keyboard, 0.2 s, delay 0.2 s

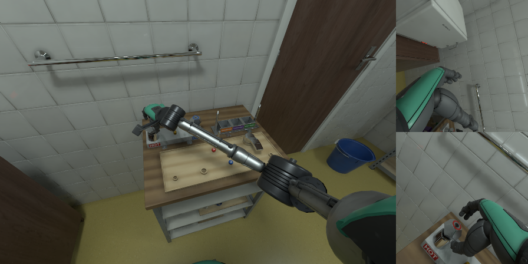R -181 422 488, -24 92 32, -54 -40 74, 58, tips 14 11 124, 23 84 125, 6 83 126, -10 41 60, -22 41 54. L -509 108 -19, 25 -18 95, 86 -41 -30, 96, tips 15 12 123, 21 -106 124, 4 -106 125, -13 -107 122, -28 -104 102. Base. Head -16 38. Camera 549, 2 69 73, 100 -3 0

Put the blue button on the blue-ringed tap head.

R> d1 r5 s1 x3 ring 0 0 1 little 0 0 1
